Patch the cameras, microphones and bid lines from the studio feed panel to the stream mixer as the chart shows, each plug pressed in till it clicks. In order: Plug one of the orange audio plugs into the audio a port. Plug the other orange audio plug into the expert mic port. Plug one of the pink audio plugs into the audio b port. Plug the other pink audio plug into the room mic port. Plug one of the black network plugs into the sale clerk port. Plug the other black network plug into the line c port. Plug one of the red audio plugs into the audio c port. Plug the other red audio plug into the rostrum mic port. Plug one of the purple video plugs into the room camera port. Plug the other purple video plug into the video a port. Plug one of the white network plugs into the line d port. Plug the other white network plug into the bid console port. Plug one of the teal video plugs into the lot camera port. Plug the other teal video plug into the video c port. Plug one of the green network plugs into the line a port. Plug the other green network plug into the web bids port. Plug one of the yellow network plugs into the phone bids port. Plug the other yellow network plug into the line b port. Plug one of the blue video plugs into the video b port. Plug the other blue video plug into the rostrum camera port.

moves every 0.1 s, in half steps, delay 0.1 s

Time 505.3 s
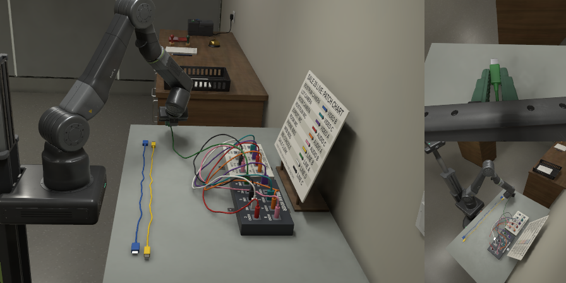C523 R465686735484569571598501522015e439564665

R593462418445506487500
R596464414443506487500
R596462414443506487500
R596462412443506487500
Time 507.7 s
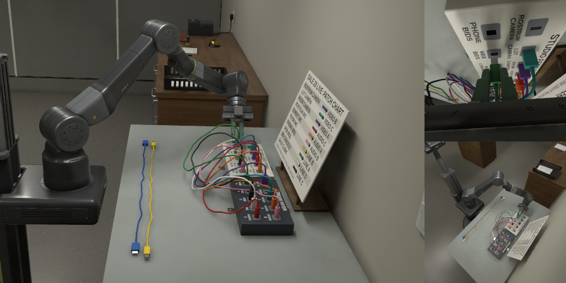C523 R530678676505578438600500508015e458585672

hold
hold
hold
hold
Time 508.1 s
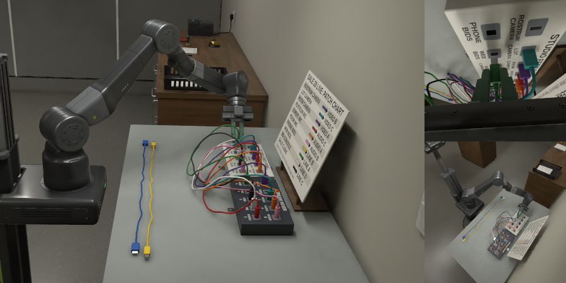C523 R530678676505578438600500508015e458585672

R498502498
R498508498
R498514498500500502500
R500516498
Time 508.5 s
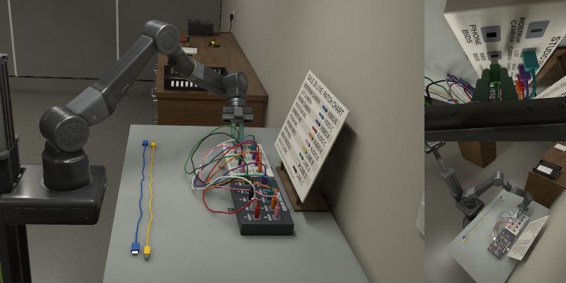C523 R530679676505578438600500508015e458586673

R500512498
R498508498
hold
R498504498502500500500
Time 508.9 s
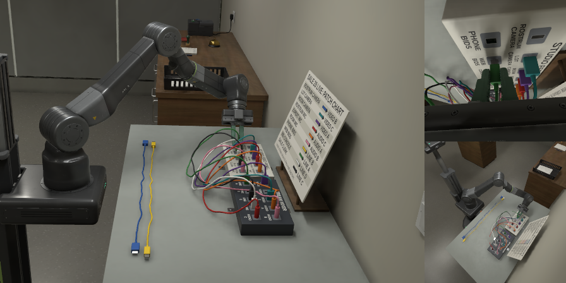C523 R530681676505578438600500508015e459587673

hold
hold
hold
hold
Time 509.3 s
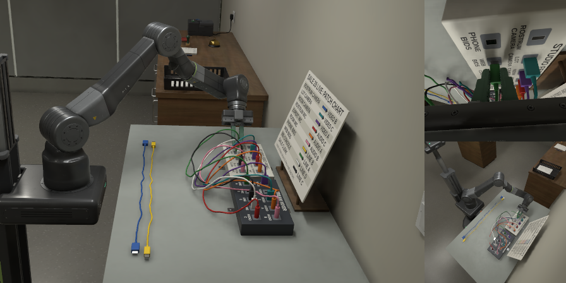C523 R530682676505578438600501508015e460587673

hold
R498502498
R498504498
R498508498
R498514498
R498518496
R498520496
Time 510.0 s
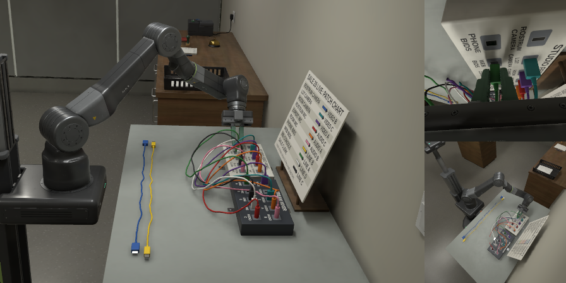C523 R530682676505578438600500508015e460588674

R498516496
R498514496
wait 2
R498508496
R498504498502500500512
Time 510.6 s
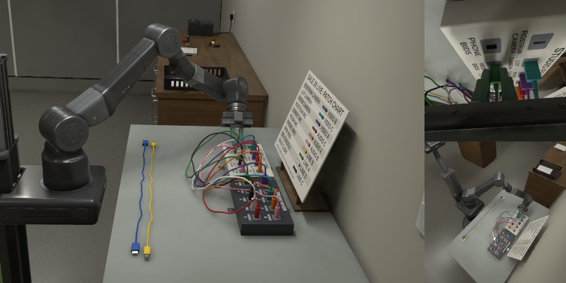C523 R530683676505578437600500508015e460589674

R498502498
hold
hold
hold
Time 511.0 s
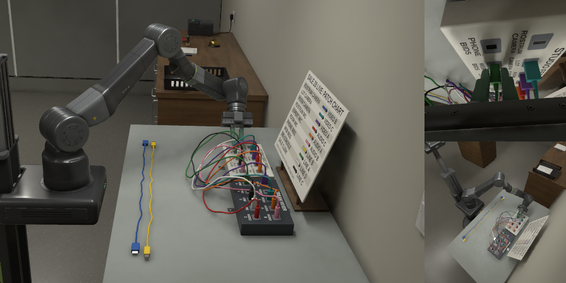C523 R530684676505578438600500508026e460589674

hold
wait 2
R498498498
hold
hold
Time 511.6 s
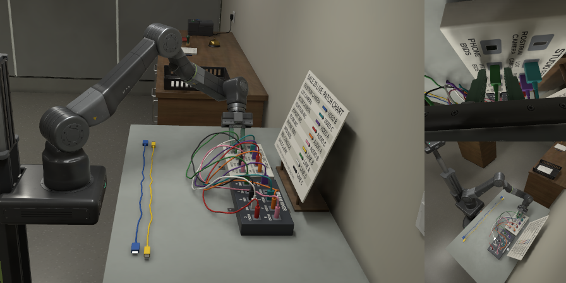C523 R530684676505578438600500508027e460588674

R497486508
R496468520504500500500
R495440532516500501500
R495418536530500503500
R491400535544500504500
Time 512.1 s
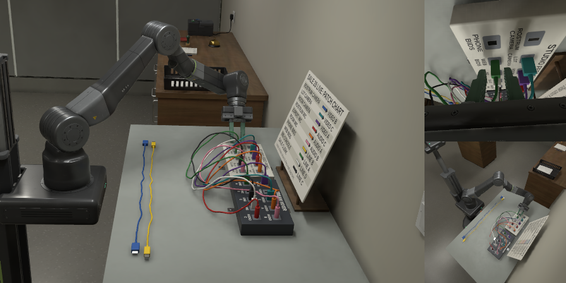C523 R530677680504581442600500508027e458585673

R485398533554500505497
R464420527556498505500
R440452519556498507500
R413486511556498507500
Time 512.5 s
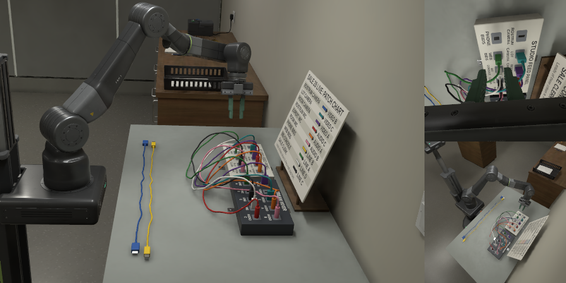C523 R526658687502597475600500509024e448568661

R394512501554498507500
R380528494554496507500
R374532493554496507500
R374532493554496507500
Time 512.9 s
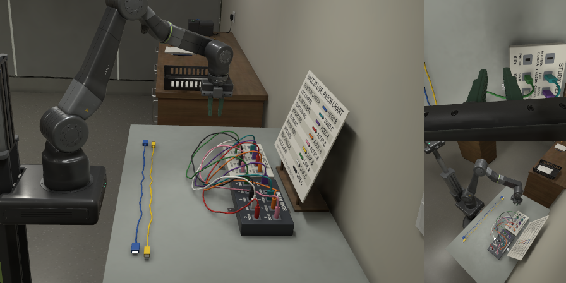C523 R505659689498599515599500512024e433554646

R374532491553496509500
R372532489553496511500
R374532489551496510500
R378532492549496508500
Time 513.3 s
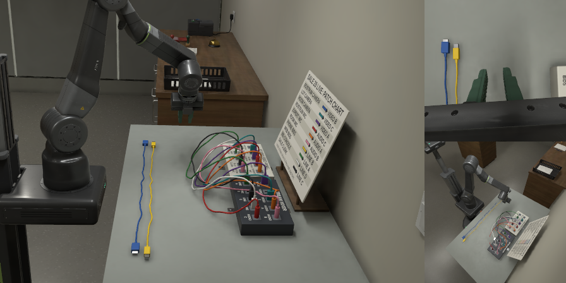C523 R477666688492585552599500514024e422547635

R390536495545496508500
R424550500532496507500
R457564506518498506500
R481560508508498503500
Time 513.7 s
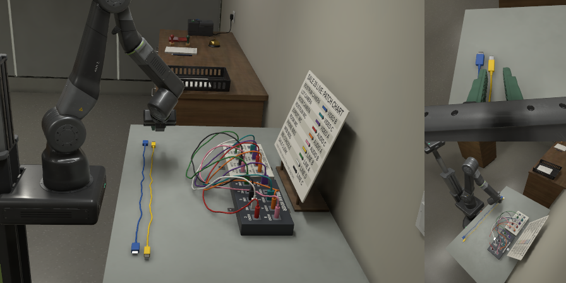C523 R456674687488565575599500516024e429548633

R491542507
R496520502
hold
R498500498
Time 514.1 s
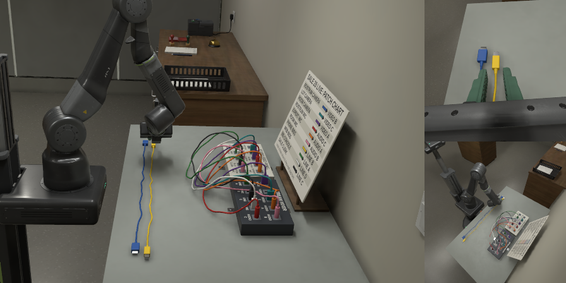C523 R453683689487562577599500517024e441555637

hold
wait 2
R498504504500502500500
R497510512502504500500
R494520522502506500500
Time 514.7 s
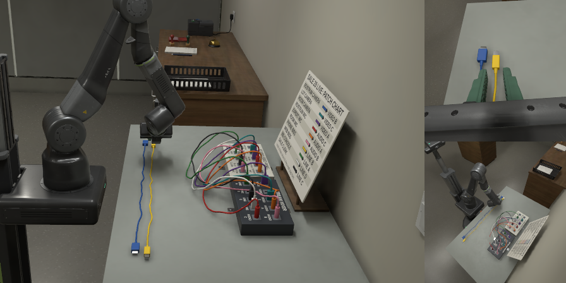C523 R453684689487562577599500517024e441555638

R491526529500508500500
R491528533500508500500
R493528530500506500500
R496524522500504500500
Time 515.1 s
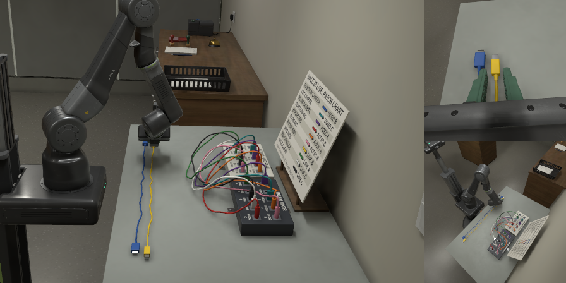C523 R452689695491561578599500511024e446559643

R497518514
R497512510
R497510508
R498508504
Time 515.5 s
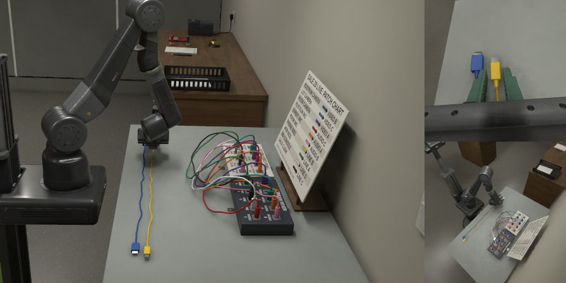C523 R451694699492562578600500510024e450563648

R498504502
hold
hold
R500500498500500500476
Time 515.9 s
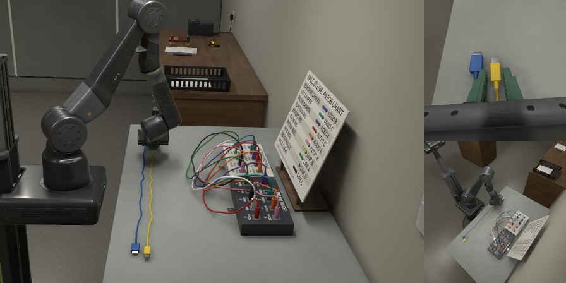C523 R451695700492562578600500510024e451565649

hold
hold
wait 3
R498484500
R500468498
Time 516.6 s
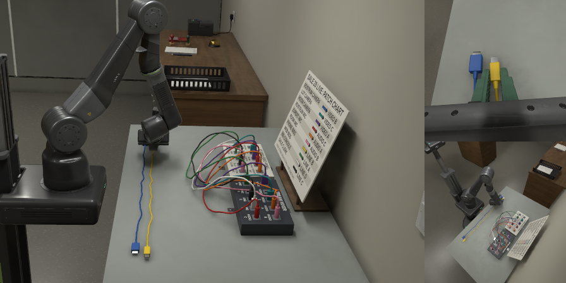C523 R451695700492562578600500510015e451565649

R514454495492500499500
R535448493480500498500
R561454491464500497500
R583462489454500494500
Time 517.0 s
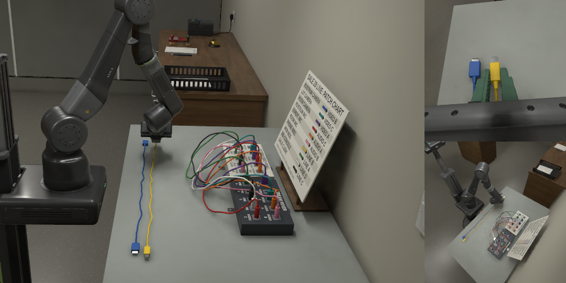C523 R455687699492567574599501510015e439556645

R597466488448502494500
R602464487446502493500
R603462487445500491500
R612460483439500491500
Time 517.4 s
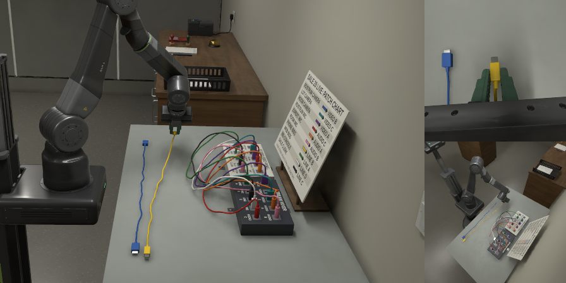C523 R474679696494589546600502510015e428551645

R618456480435502490500
R622454478434502492500
R620452476434500492500
R620450476432500492500
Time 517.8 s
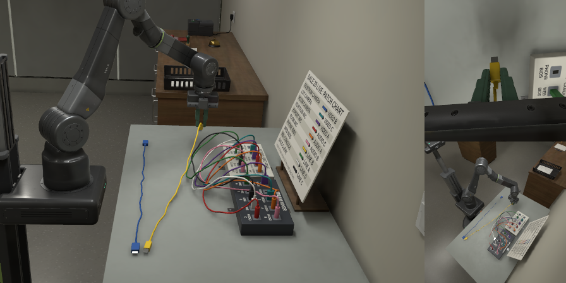C523 R499669693498600502600501509015e434557654

R612454479434500492500
R594472482444500493500
R571498486454500494500
R543530490464500497500
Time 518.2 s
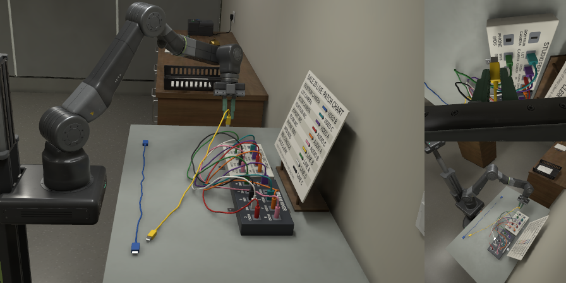C523 R523661689503591458600501508015e449573668

R518554496474500498500
R504564498484498499500
R500562498490498499500
R498548498
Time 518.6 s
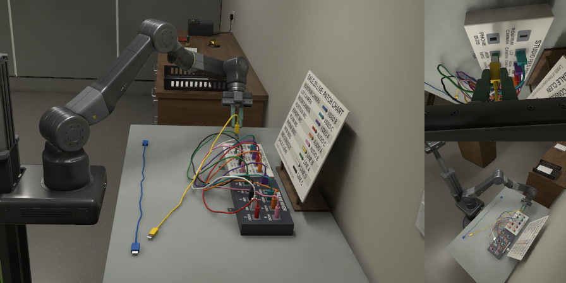C523 R529670688504580441600501508015e456586676

R498530498498500500500
R498512498
hold
hold
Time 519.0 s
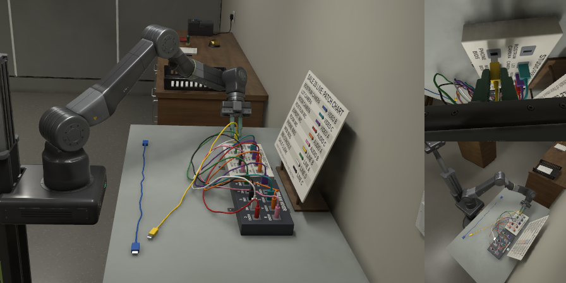C523 R529678688505579439600501508015e458591679

hold
R498502498
R498506498
R496510498
R496512498
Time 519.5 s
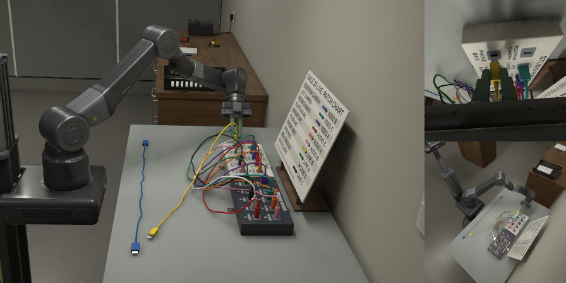C523 R529679688505579439600501508015e458591679

R498508498
R498506498
hold
R498504498
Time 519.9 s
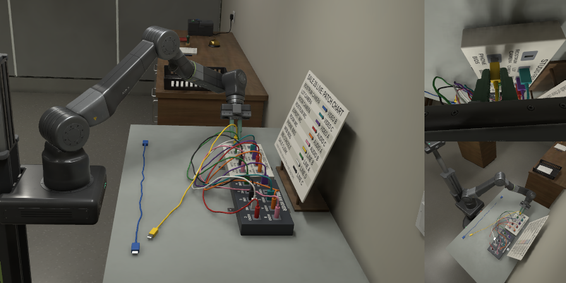C523 R529680688505579438600500508015e458592679

hold
hold
R498502498
R498504498
R498508498
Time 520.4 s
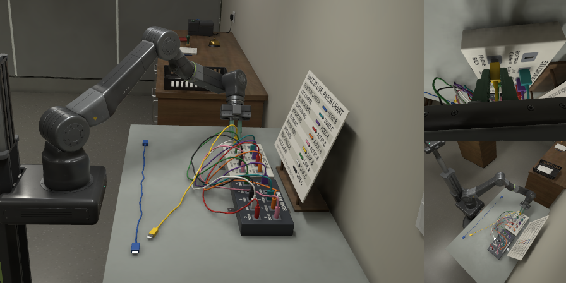C523 R529681688505579439600501508015e458592679

R498512498
R498516496
R498520496
R498520496502500500500
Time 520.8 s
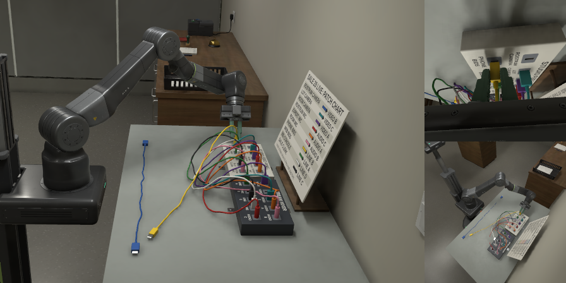C523 R529682688505579438600500508015e458593680

R498514496
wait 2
R498508496
R498504498502500500512
R498502498
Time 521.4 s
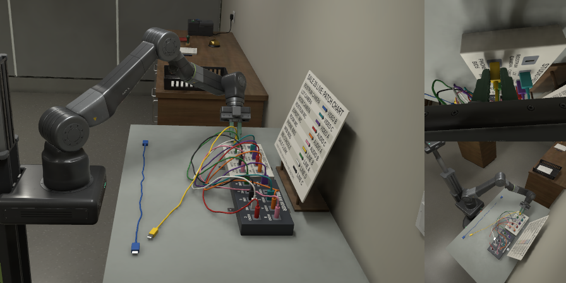C523 R529683688505578438600500508015e459593680

hold
hold
hold
hold
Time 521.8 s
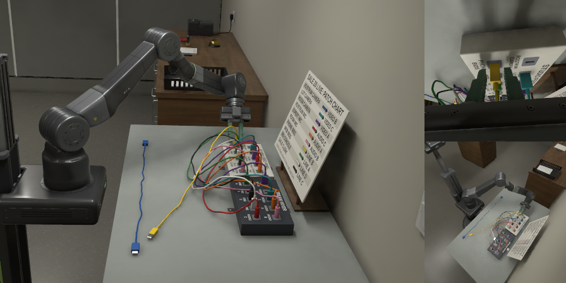C523 R529683688505579438600500508027e459593680

hold
hold
R497486508
R496468520504500500500
R495440532516500501500
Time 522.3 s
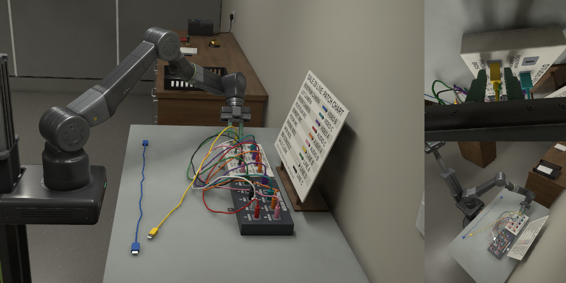C523 R529682689505579439600500508027e458593680

R495416536530500503500
R493398534544498504500
R490398523552492506497
R482418498549480508500
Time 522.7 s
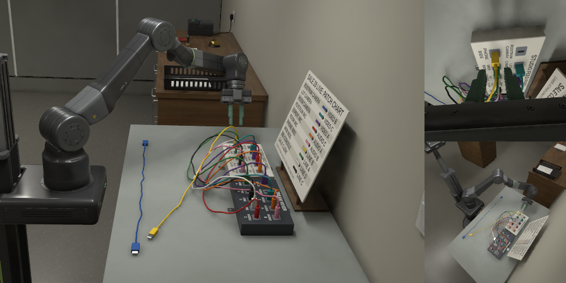C523 R528666696504590456600500509027e453582674

R474446470545468508500
R465478437537452509500
R457500410529440511500
R451514397525434514500
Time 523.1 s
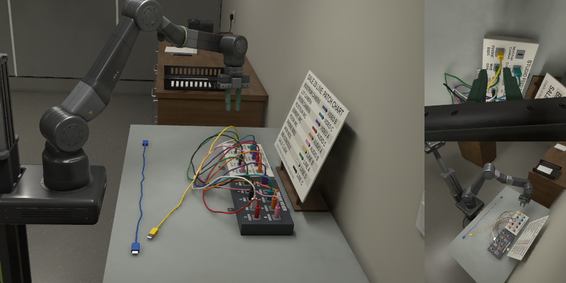C523 R523654691504599489594500533024e444564657

R447518393523432516500
R447518391520430520500
R445516389518430522500
R445516389514430523500
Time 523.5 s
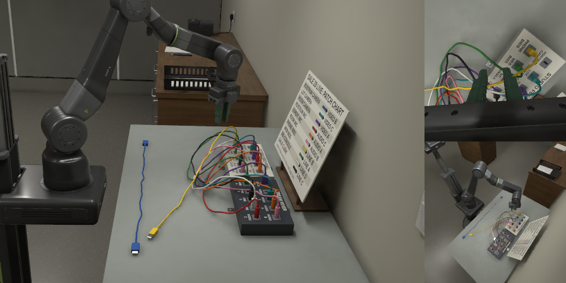C523 R512658668493600506567500575024e438555641

R443516387510430525500
R444518385508430529500
R444518383503430530500
R446516381499430530500
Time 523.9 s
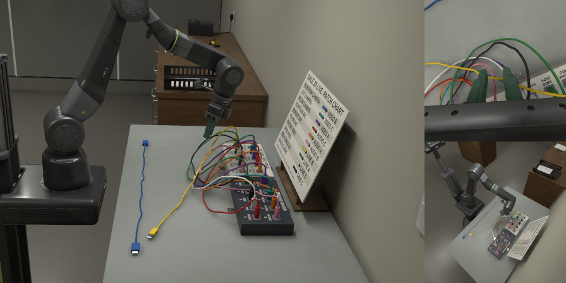C523 R500661644471596507521499598024e440554632

R446514379496430528500
R446516377492430527500
R448516375488428527500
R452514376484428525500
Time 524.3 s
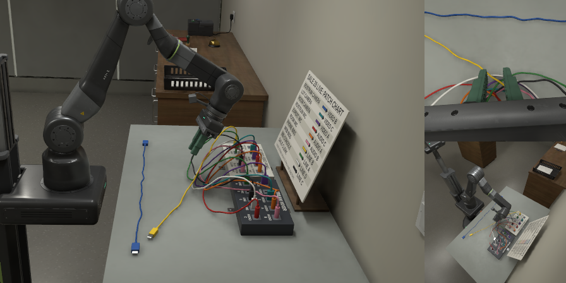C523 R489665618454588486470499595024e444555627

R454514376482430523500
R457514374478430520500
R461514374474428518500
R466514381473432514500
